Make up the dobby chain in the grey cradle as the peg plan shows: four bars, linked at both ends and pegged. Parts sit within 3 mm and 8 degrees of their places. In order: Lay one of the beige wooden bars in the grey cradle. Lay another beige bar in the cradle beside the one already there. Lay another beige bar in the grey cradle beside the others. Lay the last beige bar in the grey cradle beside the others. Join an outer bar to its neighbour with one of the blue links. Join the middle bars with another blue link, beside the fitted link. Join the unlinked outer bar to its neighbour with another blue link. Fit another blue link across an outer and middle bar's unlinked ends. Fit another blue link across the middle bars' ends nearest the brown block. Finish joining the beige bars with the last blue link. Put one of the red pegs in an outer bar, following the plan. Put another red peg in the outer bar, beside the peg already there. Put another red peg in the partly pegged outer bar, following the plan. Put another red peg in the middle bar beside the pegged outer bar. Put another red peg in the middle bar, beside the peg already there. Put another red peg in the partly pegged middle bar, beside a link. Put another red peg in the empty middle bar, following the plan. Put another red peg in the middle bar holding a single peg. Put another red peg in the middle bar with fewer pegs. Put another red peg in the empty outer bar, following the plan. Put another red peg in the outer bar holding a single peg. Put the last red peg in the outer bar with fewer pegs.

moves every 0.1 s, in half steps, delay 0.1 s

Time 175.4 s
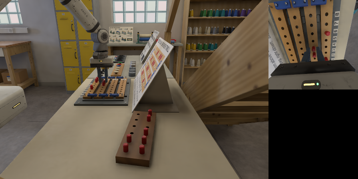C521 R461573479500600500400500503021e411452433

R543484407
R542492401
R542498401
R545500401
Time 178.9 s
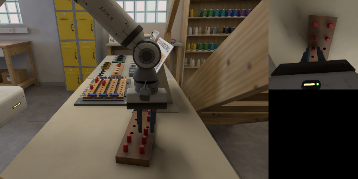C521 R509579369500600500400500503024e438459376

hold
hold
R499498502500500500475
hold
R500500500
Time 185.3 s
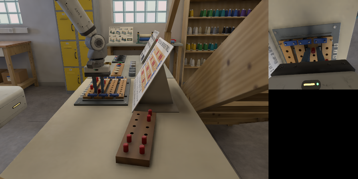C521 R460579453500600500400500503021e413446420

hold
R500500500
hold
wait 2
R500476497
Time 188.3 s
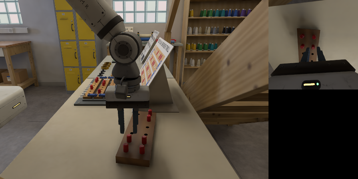C521 R496573361500600500400500503024e429450372

hold
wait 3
R499514502
R499526502
R500532500
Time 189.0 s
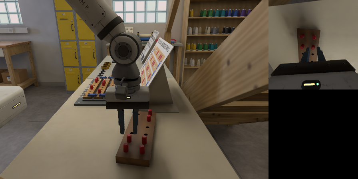C521 R496574361500600500400500503024e430451372

R501528498
R500518500
hold
hold
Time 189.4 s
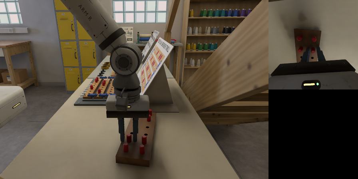C521 R496580361500600500400500503024e432454371

R498498499500500500475
hold
R500500500
hold
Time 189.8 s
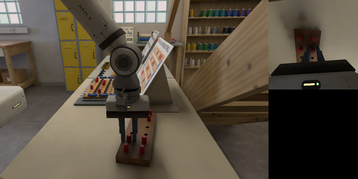C521 R496580361500600500400500503017e432454371

hold
hold
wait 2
R500474500
R498448506
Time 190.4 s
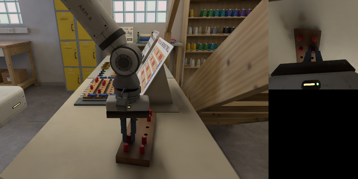C521 R496580361500600500400500503012e432454371

R493430532
R487434563
R484454588
R482476604
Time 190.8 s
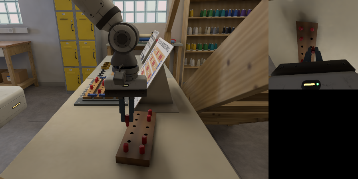C521 R495566370500600500400500503012e426447376

R481492611
R480498613
R478500612
R478500612
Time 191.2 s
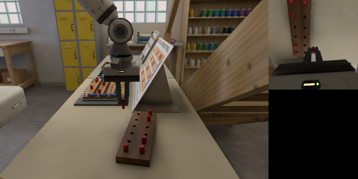C521 R491565393500600499400500503012e422443387

R480500613
R480500613
R480500613
R480500613
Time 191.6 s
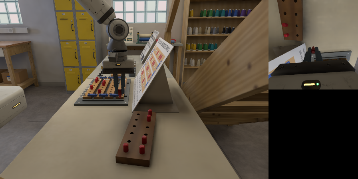C521 R487565417500600499400500503012e420443398

R480500613
R480500613
R478498612
R481498611
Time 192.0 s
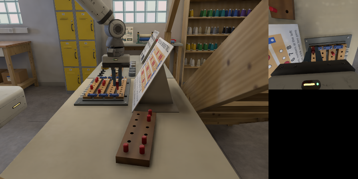C521 R482565441500600499400500503012e418445409

R481500611
R480500613
R478500612
R478500612
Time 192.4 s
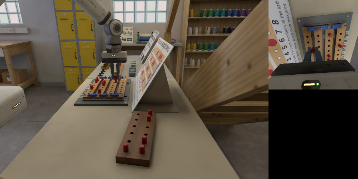C521 R478565465500600499400500503012e417449421

R481504611
R482508610
R483520592
R487530570
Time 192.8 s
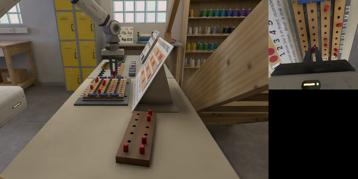C521 R474566488500600499400500503012e416456433

R494532538
R499526512
R500516500
R498508499
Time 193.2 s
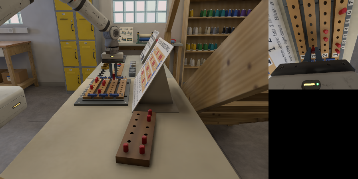C521 R473572495500600500400500503012e417463440

R500502500
hold
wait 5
R500502500
R500506500
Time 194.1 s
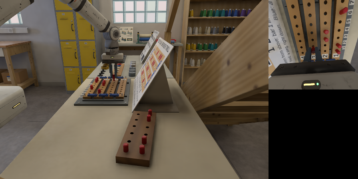C521 R473573495500600500400500503012e417463440

R500510500
R498512499
R498512499
R500512500
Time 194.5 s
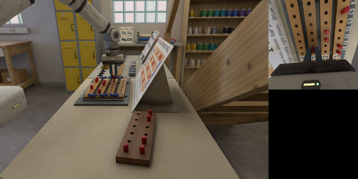C521 R473575495500600500400500503012e417464440

R500512500
R500512500
R500510500
R500510500
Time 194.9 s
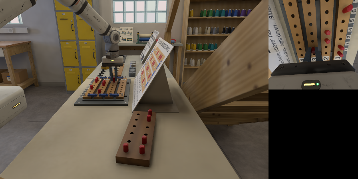C521 R473577495500600500400500503012e418465441

R500508500
hold
hold
R500502500500500500514
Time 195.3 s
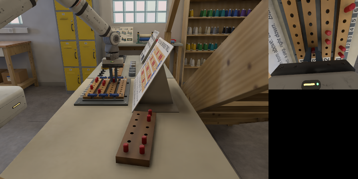C521 R473579495500600500400500503012e418466441

R500502500500500500509
hold
hold
hold
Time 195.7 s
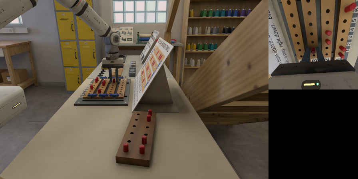C521 R473579495500600500400500503021e419466441

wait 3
R501476496
R502454487
R511452453500496500500
R518470416500494500503
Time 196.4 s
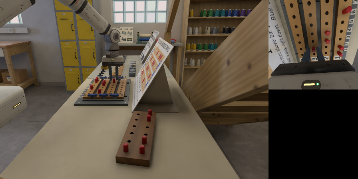C521 R474574494501600500400501503021e417463440

R524486395500494500500
R525492391500494500500
R522498391499492502500
R525500391499492502500
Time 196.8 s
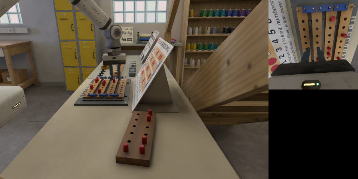C521 R478570474500600500400500498024e418455428

R525500391500492500500
R525498391498494499500
R525498391498494499500
R525500391498492499500
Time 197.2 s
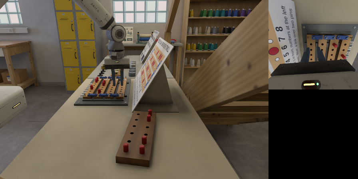C521 R483570451500600500400500493024e421450417

R525500391500492500500
R526500392500494500500
R531500393497494500500
R535500394497492500500
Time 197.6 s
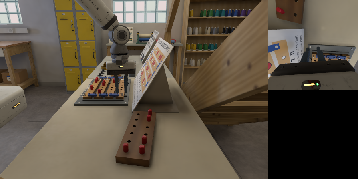C521 R488570428500600501401500488024e423448405

R541500396498492499500
R549500399500492500500
R563498410500492500500
R572500421498494499500
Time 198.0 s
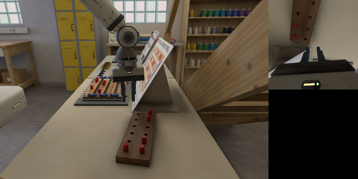C521 R497570406500600501402500482024e428449394

R569504435498494499500
R559506449
R537510471
R516514489498498499500
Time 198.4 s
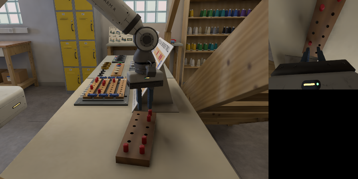C521 R511571392500600500403500478024e436457387

R502510497
R500506500
hold
hold
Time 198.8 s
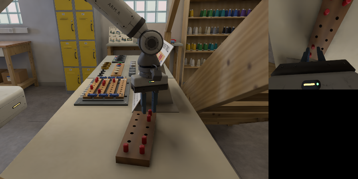C521 R513573390500600500403500477024e438459387

hold
hold
hold
R500514500
R500528500
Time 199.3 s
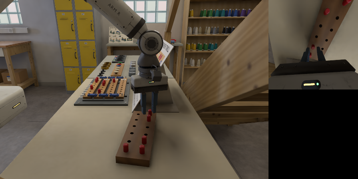C521 R513573390500600500403500477024e438459387

R500534500
R500528500
R500516500
hold
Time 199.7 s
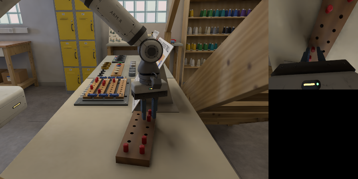C521 R513579390500600500403500477024e440462387

hold
R498498499500500500475
hold
R500500500
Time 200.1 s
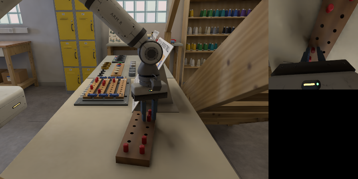C521 R513580390500600500403500477020e440462387

hold
hold
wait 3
R500476500
R496450502
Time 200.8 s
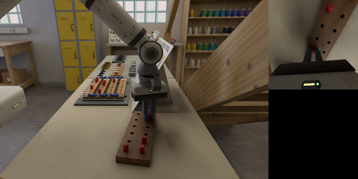C521 R513580390500600500403500477012e440463387

R482428517500502500500
R463426535500504500500
R447450560500506500500
R437480577502508501500
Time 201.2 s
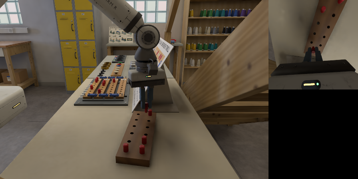C521 R510567394501600500402501478012e433454388

R438496589500510503500
R445498596502510501500
R450500600500508500500
R454500601500508500500
